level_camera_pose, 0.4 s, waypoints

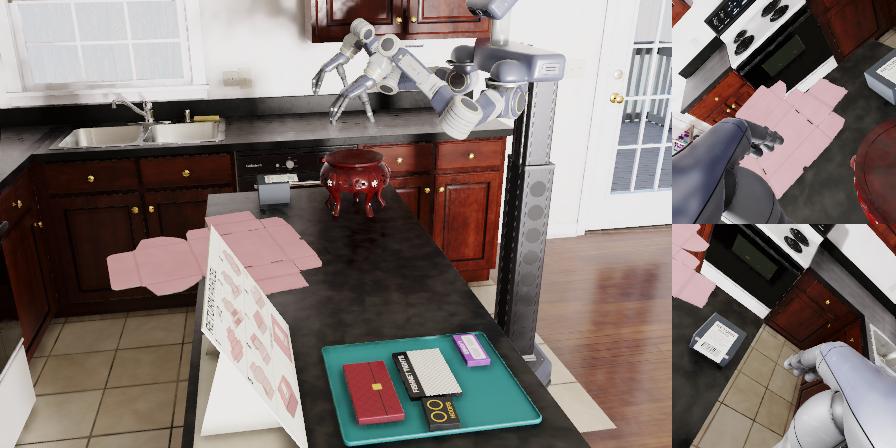R -20 396 2271, 0 100 0, -99 0 -12, 96, tips 15 -12 123, 21 106 124, 4 106 125, -13 107 122, -28 104 102. L 43 410 1860, 0 100 0, 99 0 12, 96, tips 15 12 123, 21 -106 124, 4 -106 125, -13 -107 122, -28 -104 102. Base. Camera 750, -1 37 93, 100 2 0
R495599818500600500401500488096t500500500i500500500m500500500r500500500l500500500 L511602715500600500599500512096t500500500i500500500m500500500r500500500l500500500 B500500500

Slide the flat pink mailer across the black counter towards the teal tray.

R495599819500600500401500488096 L511602716500600500599500512096 B503521488
